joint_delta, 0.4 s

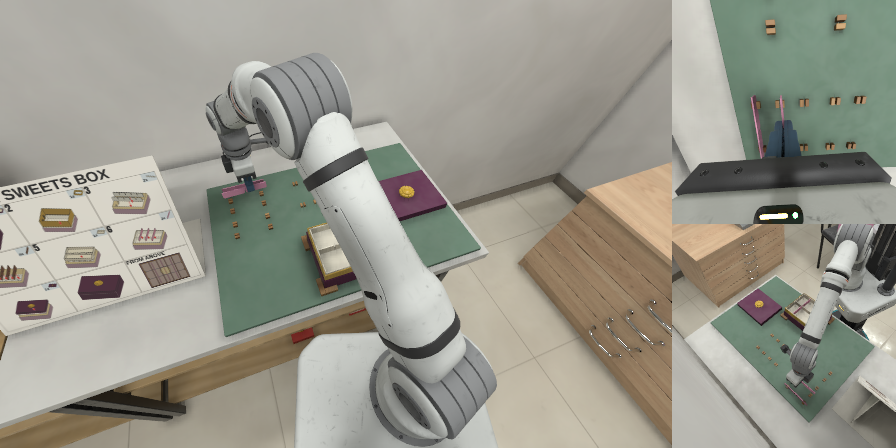R joints -36 44 80 0 55 106, 574 372 62, 0 1 -100, -94 -34 -1, 1. Torso joints 449. Camera -2 148 651, 59 -2 -80, -3 -100 0

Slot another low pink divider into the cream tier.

R529367659499478243499
